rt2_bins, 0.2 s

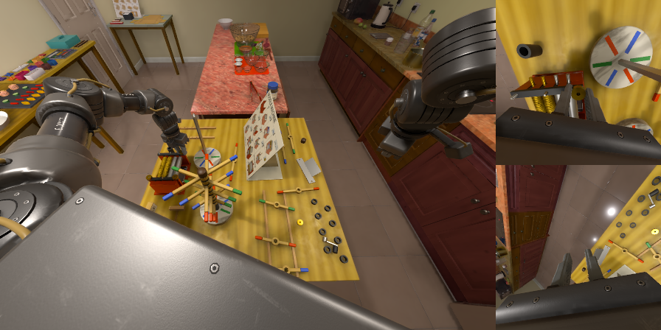R 547 -222 420, 42 -29 -86, -81 32 -49, 26. L 504 548 115, 0 0 -100, 9 -100 0, 25. Base. Head 22 54. Camera 118 28 759, 55 22 -81, 37 -93 0

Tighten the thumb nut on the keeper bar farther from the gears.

0 128 128 128 128 128 128 195 128 128 128 128 128 46 216 128 128 128 128 128
